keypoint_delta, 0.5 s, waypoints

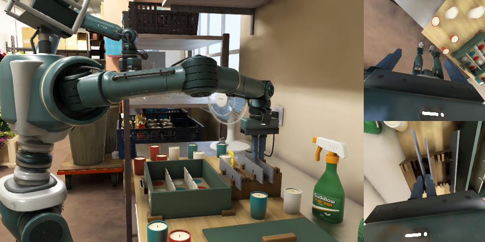R 244 269 950, 0 100 0, -98 0 -21, 10. L -213 75 1297, 0 100 0, 62 0 -79, 110. Base. Camera 407, 0 16 99, 100 -1 0

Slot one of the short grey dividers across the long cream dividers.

R500521500
